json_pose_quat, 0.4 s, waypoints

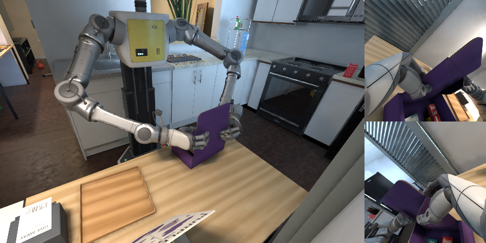R 686 -20 990, -9 98 -18, 100 10 0, 47, tips 12 9 134, 25 72 135, 6 72 135, -11 71 132. L 678 119 930, -3 -98 -17, -100 3 -1, 3, tips 15 -30 134, 24 -49 134, 5 -50 134, -11 -50 131. Base. Camera 1098 -416 1397, -69 49 -53, 55 83 5
{"right": {"position": [0.686, -0.020, 0.990], "rotation": [0.476, -0.515, -0.567, -0.432], "gripper": 0.047, "thumb": [0.012, 0.009, 0.134], "index": [0.025, 0.072, 0.135], "middle": [0.006, 0.072, 0.135], "ring": [-0.011, 0.071, 0.132]}, "left": {"position": [0.678, 0.119, 0.930], "rotation": [0.460, 0.533, -0.550, 0.450], "gripper": 0.003, "thumb": [0.015, -0.030, 0.134], "index": [0.024, -0.049, 0.134], "middle": [0.005, -0.050, 0.134], "ring": [-0.011, -0.050, 0.131]}, "base": [0.000, 0.000, 0.000]}

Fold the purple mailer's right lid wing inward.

{"right": {"position": [0.690, -0.015, 0.989], "rotation": [0.475, -0.517, -0.566, -0.431], "gripper": 0.037, "thumb": [0.012, 0.011, 0.134], "index": [0.025, 0.064, 0.135], "middle": [0.006, 0.064, 0.135], "ring": [-0.011, 0.061, 0.132]}, "left": {"position": [0.676, 0.118, 0.921], "rotation": [0.459, 0.535, -0.551, 0.447], "gripper": 0.000, "thumb": [0.018, -0.060, 0.123], "index": [0.019, -0.035, 0.126], "middle": [0.005, -0.042, 0.130], "ring": [-0.011, -0.048, 0.130]}}
